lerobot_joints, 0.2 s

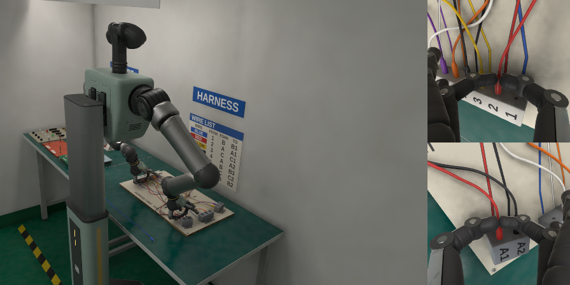R joints 16 56 -95 118 23 -59 88, 280 -197 32, 40 3 -92, 89 -27 38, 0, tips 0 -9 130, 23 84 143, 0 7 131, -23 80 144. L joints 14 58 -82 115 10 -54 76, 337 229 33, 44 -3 -90, -90 3 -44, 1, tips 0 10 130, 23 -79 145, 0 -9 132, -23 -79 144. Torso joints 927. Base. Camera -665 -1316 977, 67 66 -34, 72 -68 9
{"right_j1.pos": 16.4, "right_j2.pos": 55.6, "right_j3.pos": -95.1, "right_j4.pos": 118.2, "right_j5.pos": 22.9, "right_j6.pos": -59.1, "right_j7.pos": 88.2, "right_grip.pos": 0, "right_thumb_x.pos": 0.0, "right_thumb_y.pos": -8.8, "right_thumb_z.pos": 129.5, "right_index_x.pos": 23.0, "right_index_y.pos": 83.9, "right_index_z.pos": 142.5, "right_middle_x.pos": 0.0, "right_middle_y.pos": 7.1, "right_middle_z.pos": 131.4, "right_ring_x.pos": -23.0, "right_ring_y.pos": 79.9, "right_ring_z.pos": 144.3, "left_j1.pos": 13.6, "left_j2.pos": 58.3, "left_j3.pos": -82.0, "left_j4.pos": 114.9, "left_j5.pos": 9.6, "left_j6.pos": -53.8, "left_j7.pos": 76.0, "left_grip.pos": 1, "left_thumb_x.pos": 0.0, "left_thumb_y.pos": 10.0, "left_thumb_z.pos": 130.2, "left_index_x.pos": 23.0, "left_index_y.pos": -78.9, "left_index_z.pos": 144.7, "left_middle_x.pos": 0.0, "left_middle_y.pos": -8.5, "left_middle_z.pos": 132.2, "left_ring_x.pos": -23.0, "left_ring_y.pos": -78.6, "left_ring_z.pos": 144.4, "t1.pos": 927.4, "forward.pos": 0.0, "left.pos": 0.0, "turn_left.pos": 0.0}

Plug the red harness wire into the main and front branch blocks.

{"right_j1.pos": 16.2, "right_j2.pos": 55.7, "right_j3.pos": -94.8, "right_j4.pos": 118.3, "right_j5.pos": 22.5, "right_j6.pos": -59.2, "right_j7.pos": 89.1, "right_grip.pos": 9, "right_thumb_x.pos": 0.0, "right_thumb_y.pos": -16.9, "right_thumb_z.pos": 129.4, "right_index_x.pos": 23.0, "right_index_y.pos": 98.8, "right_index_z.pos": 132.9, "right_middle_x.pos": 0.0, "right_middle_y.pos": 14.8, "right_middle_z.pos": 130.4, "right_ring_x.pos": -23.0, "right_ring_y.pos": 100.7, "right_ring_z.pos": 130.8, "left_j1.pos": 13.7, "left_j2.pos": 58.5, "left_j3.pos": -81.8, "left_j4.pos": 114.8, "left_j5.pos": 9.1, "left_j6.pos": -53.4, "left_j7.pos": 76.3, "left_grip.pos": 1, "left_thumb_x.pos": 0.0, "left_thumb_y.pos": 10.2, "left_thumb_z.pos": 129.8, "left_index_x.pos": 23.0, "left_index_y.pos": -78.8, "left_index_z.pos": 144.7, "left_middle_x.pos": 0.0, "left_middle_y.pos": -8.7, "left_middle_z.pos": 132.3, "left_ring_x.pos": -23.0, "left_ring_y.pos": -78.7, "left_ring_z.pos": 144.3, "t1.pos": 927.3, "forward.pos": -0.2, "left.pos": 0.0, "turn_left.pos": 0.0}
